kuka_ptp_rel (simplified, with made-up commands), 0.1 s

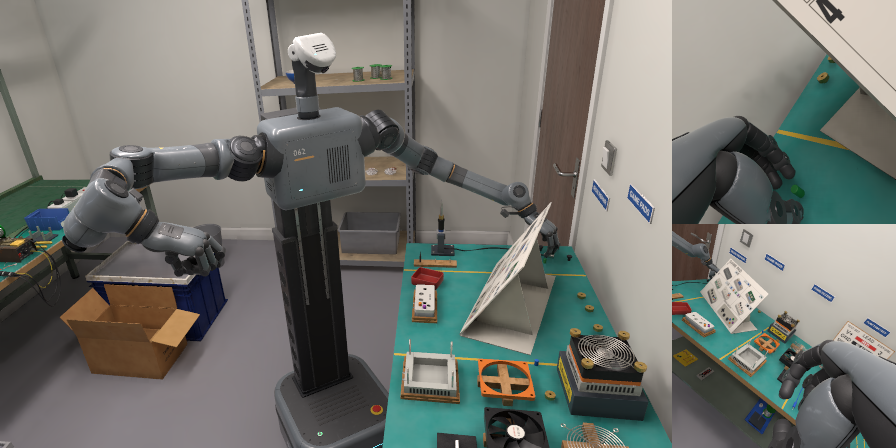R joints 53 98 -57 72 -35 87 106, 499 -419 432, -12 15 -98, 43 90 9, 10, tips 17 28 108, 26 65 109, 6 44 75, -13 40 66. L joints -29 48 25 58 -80 35 124, 296 715 43, 8 3 -100, -93 -37 -8, 22, tips 17 -28 124, 25 -66 125, 6 -66 125, -13 -40 67. Torso joints 765. Base. Camera 1363 -476 910, -83 34 -44, 41 91 -8

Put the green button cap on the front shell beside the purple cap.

R: PTP_REL {A1 0.03, A2 -0.06, A3 -0.01, A4 -0.04, A5 -0.04, A6 0.01, A7 0.03}
R: GRIP(9.9)
L: PTP_REL {A1 1.62, A2 -0.17, A3 -0.50, A4 -1.84, A5 0.14, A6 -0.02, A7 -1.15}
L: GRIP(22.4)
